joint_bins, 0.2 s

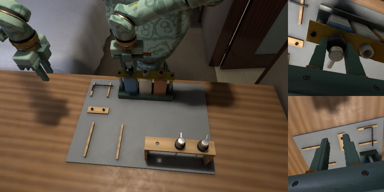R joints 129 52 -111 102 141 -107 -13, 497 -277 236, 1 -1 -100, -100 -9 -1, 25. L joints 133 3 -114 110 136 -71 123, 367 -27 166, 0 0 -100, -18 98 0, 31. Torso joints 268. Base. Camera 853 119 695, -57 -11 -82, -17 99 -1

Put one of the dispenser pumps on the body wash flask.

128 128 128 128 128 128 128 57 119 133 136 130 121 118 94 1 128 128 128 128
